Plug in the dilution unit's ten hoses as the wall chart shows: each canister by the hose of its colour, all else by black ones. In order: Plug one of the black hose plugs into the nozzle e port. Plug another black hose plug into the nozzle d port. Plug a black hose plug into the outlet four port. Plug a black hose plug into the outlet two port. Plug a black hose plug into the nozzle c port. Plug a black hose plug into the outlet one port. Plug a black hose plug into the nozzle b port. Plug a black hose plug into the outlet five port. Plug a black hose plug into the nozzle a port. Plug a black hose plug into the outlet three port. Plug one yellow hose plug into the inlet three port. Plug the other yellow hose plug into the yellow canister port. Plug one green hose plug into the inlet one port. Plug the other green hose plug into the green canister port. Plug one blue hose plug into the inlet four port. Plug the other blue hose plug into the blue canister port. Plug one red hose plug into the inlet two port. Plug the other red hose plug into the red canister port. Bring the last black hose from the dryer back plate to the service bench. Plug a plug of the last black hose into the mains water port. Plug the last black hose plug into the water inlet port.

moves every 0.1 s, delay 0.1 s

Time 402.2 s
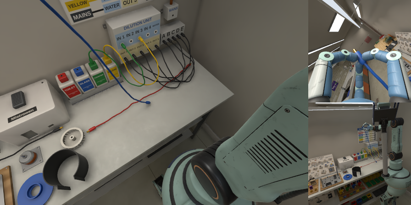C558 R443506315412481457481598497013t500487631i514506632m487507632e540502268 E468558

R502458503495503509500
R503471503496502507500
R509496507497501504500
R516520511
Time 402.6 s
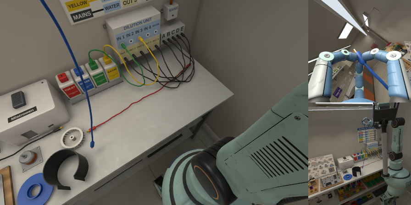C558 R445490317413469461470595491013t500487632i514507632m487507632e541502266 E468558

R523535515
R527542517
R529544518499501499500
R530544519498502497500
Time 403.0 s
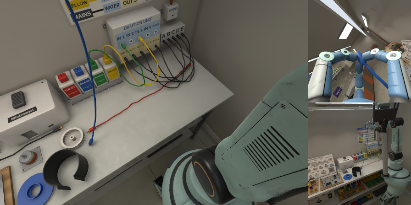C558 R455506324413468463469595490013t500486632i514507632m487507632e539502268 E468558

R531544518495505495500i487498491m511498493
R531544518492508493500
R532544518491509491500
R532544519491509491500
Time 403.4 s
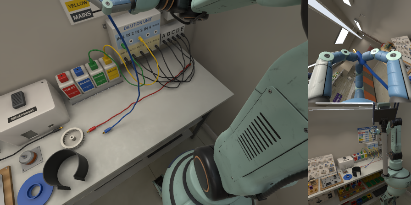C558 R469526332407472474476596484013t500486632i514507632m487507632e538502272 E468558

R531543519491509491500
R531543520491509491500
R530540524491509491500
R529538529491509491500
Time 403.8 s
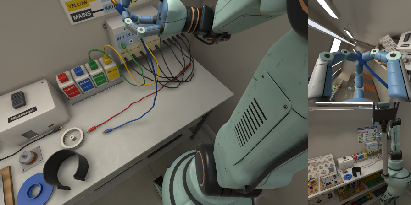C558 R483544341402482491484595473013t500486632i514507632m487507632e538503277 E468558

R528535535490509490500
R526530538491509490500
R525528541491510491500
R524526544490510491500
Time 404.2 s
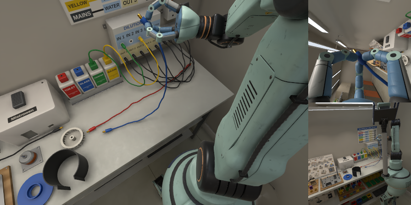C558 R495559358400495507493592462013t500486632i514507632m487507632e541505288 E468558

R523525544490510491500
R522524542491509491500
R514515526495506494500
hold
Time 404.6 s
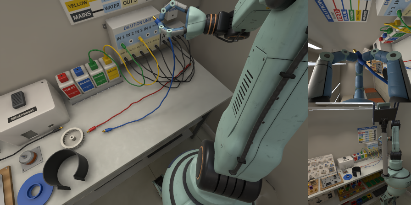C558 R505570376402509519498587450013t500486632i514507632m487507632e545509299 E468558

hold
hold
hold
R500500501
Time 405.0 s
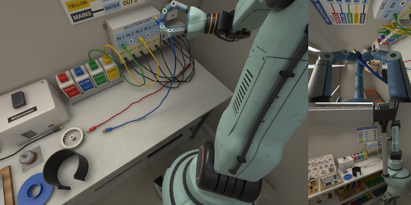C558 R505570377403510521498587450014t500486632i514507632m487507632e546509300 E468558

R500500501
hold
hold
hold
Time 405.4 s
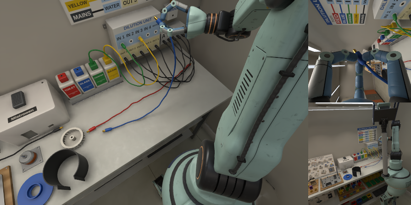C558 R505570377403510521498587450014t500486632i514507632m487507632e546509300 E468558

Rt500501499
R504505509498502499500
R512517527494506495500
R514528539492509492500t500501500
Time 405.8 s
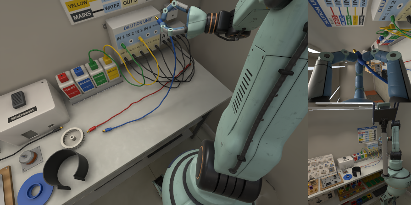C558 R506572380403512523498585448013t500486632i514507632m487507632e546509301 E468558

R509534542491510491500
R501538539490510491500
R492540536491510492500i487498491
R487542534491511491500
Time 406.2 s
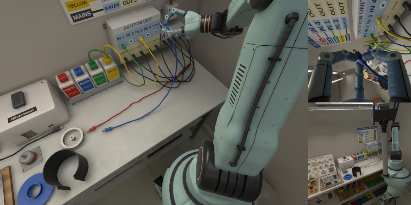C558 R509588398410528533501577436013t500487632i514507632m487507632e548515312 E468558

R484543533491511491500
R483539531491510491500
R483535528492509492500
R485528524494508493500
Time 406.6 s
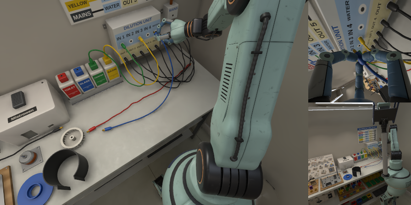C558 R502606412419543540500568427013t500487632i514507632m487507632e544522322 E468558

R488521519495506495500
R490516515496504497500
R492512512498503498500
R495508508
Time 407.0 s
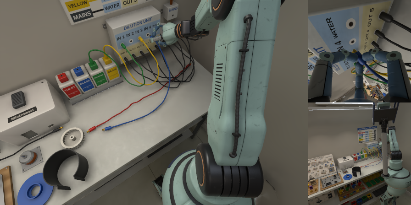C558 R497616421425551542499563422013t500487632i514507632m487507632e541527328 E468558

R498503504
hold
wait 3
R500500499
hold
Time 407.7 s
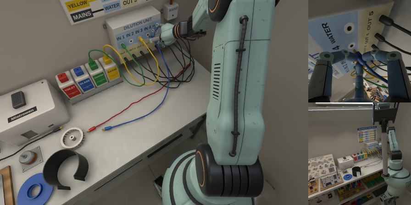C558 R497617422426551543498563422013t500487632i514507632m487507632e540528330 E468558

R500500499
hold
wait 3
R499500502
R499500505499501499500
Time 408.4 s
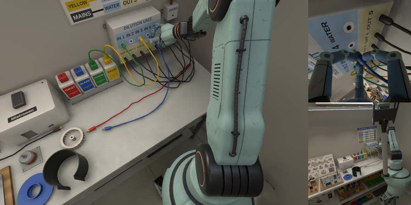C558 R497617422426551543498563422013t500487632i514507632m487507632e540528329 E468558

R499500506
R499500505499501500500
R498500505
R497500505
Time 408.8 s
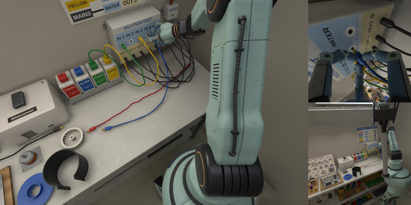C558 R496617424427552543497561421013t500487632i514507632m487507632e539529330 E468558

R497499505502502501500
R498499504504504502500
R499500502504503502500
Rt500504497i491495495m510495494
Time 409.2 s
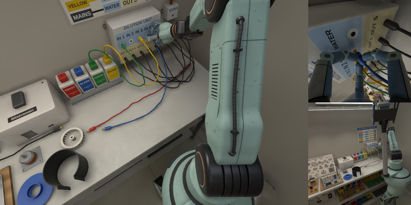C558 R495617426427549547494564423013t500487632i514507631m486507632e539529331 E468558

hold
Rt500503497
Ri490496494
hold
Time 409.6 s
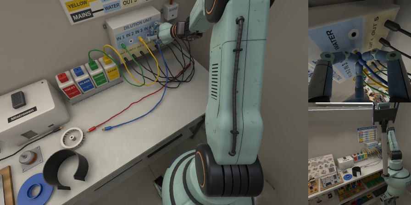C558 R495617426427548548493565424012t500489630i514506632m487506632e539530331 E468558

hold
R499500502501501501500t500504498i486494490m514494490
R498499503503503502500t500504497i485494489m514493489
R498499504504503502500
R497500505t500504498m515493489
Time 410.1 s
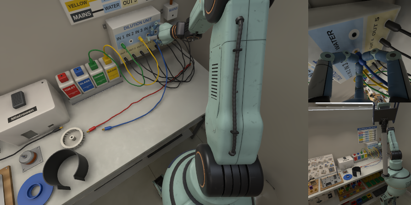C558 R495617427427547550491566426011t500490629i514506632m487507632e538529331 E468558

R497500505t500503499i484494489
R497500505
R497501505t500502500
Rt500501501
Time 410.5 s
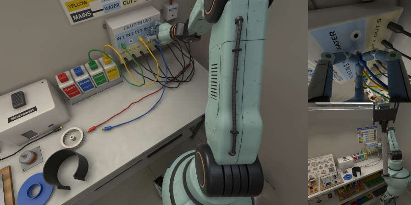C558 R494616428427545552489568427011t500491628i514507631m487507632e538530331 E468558

hold
Ri484494489
hold
R496501504
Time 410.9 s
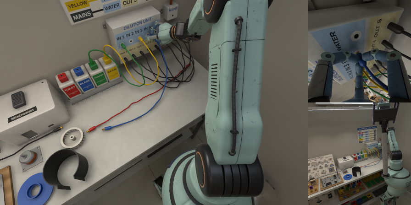C558 R494616428427545552489568427011t500490629i514507631m487507632e538530332 E468558

hold
R496501505
hold
R496501505m516494488
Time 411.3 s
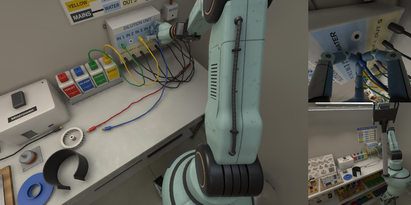C558 R494616429428545552489568427011t500490629i514507631m486507632e538530332 E468558

hold
hold
R496501505t500501500i484494488
R496501505
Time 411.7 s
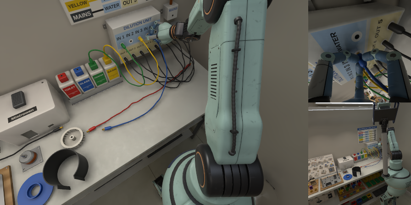C558 R494616429428545552489568427011t500490629i514507631m487507631e538530332 E468558

R495501505
R495501506
hold
Rt500502500i484494489
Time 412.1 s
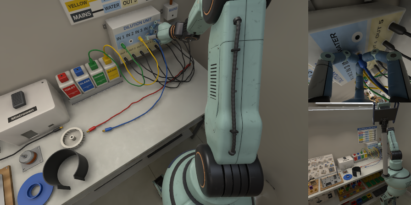C558 R494616429428545552489568427011t500490629i513507630m487508631e538531332 E468558

hold
hold
Rt500501500i491497495m509496495
Rt500499500i499500500m501500500
Rt500497500i502501500m498501500
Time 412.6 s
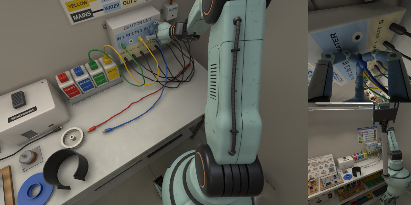C558 R494616429428545553489568427012t500490629i513508631m487508631e538531332 E468558

Rt500496500i503501500m497501500
Rt500495502
R497502503499500500500m499500500
Rt500494504i499499500m501500500
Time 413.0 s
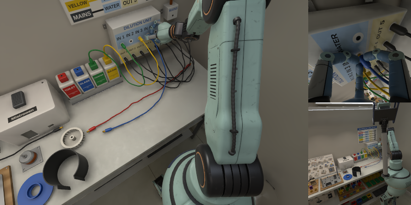C558 R493616430428544553489568428015t500491626i516509631m484509631e538531332 E468558

Rt500493504
R498502500501502503500t500492505m501500500
R500502496504507508500t500491505i499500500
R502502493505510511500t500492505
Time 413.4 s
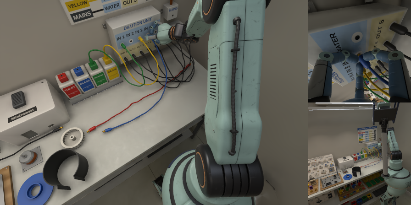C558 R494617429428540556483569429016t500487629i516508631m485509631e538531332 E468558

R504502490506511512500t500497502
R505502489507511512500t500502499
R504502490507512512500t500504498
R504502491507512512500t500504498i498500499
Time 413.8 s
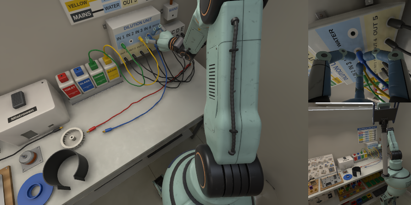C558 R496617425434519573457570443018t500484631i515508631m485509631e536532333 E468558

R504502491507512512500t500500499i499500500
R503502493506509510500t500498501i501501501m499500501
R502501496t500496502m499501501
Ri502501501
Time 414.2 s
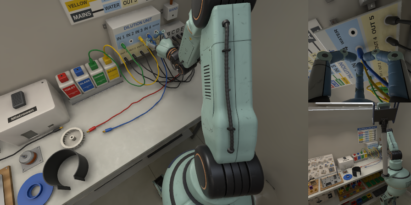C558 R497617422442505581442567454018t500484630i515509631m485509631e534534335 E468558

Rm499501501
Rt500499501i501501501
Rt500505501i497498501m503498501
hold
Ri496498500m504497500
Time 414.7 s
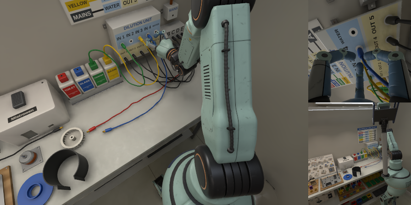C558 R497617422442505581441567454019t500483633i515509633m485509633e534535335 E468558

Rt500505500i495498500m505497500
Rt500504500i495497500m505497500
Rt500504500m505497500
Rt500505500i495497500m505497500
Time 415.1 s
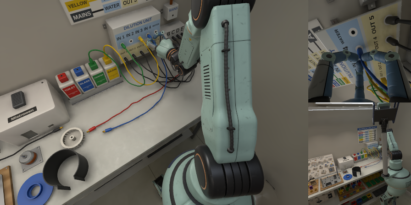C558 R497617422442505581441567454007t500489633i511506633m490506633e534535335 E468558

Rt500505500i495497500m505497500
Rt500505500i494497499m506497499
Rt500505500i498500499m502500499
R498500502t500506499m502500498
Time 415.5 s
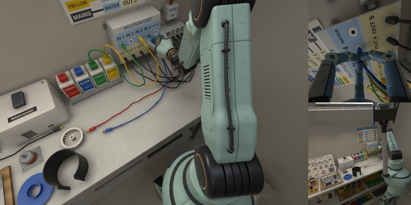C558 R497617422442505581441567454001t500494634i510504635m491504635e534535335 E468558

R497500505t500503498i494498496m506498496
R496500506t500504496i490494493m511494493
R496500507t500506494i486492490m514491490
R495500509t500508494i486492490m515492489
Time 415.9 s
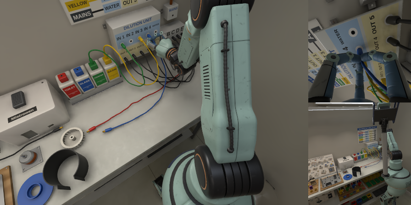C558 R497617423442505581441567454000t500496633i509505633m492504634e533535336 E468558

R494500510
R493500511m514492490
R492500513
R492500514
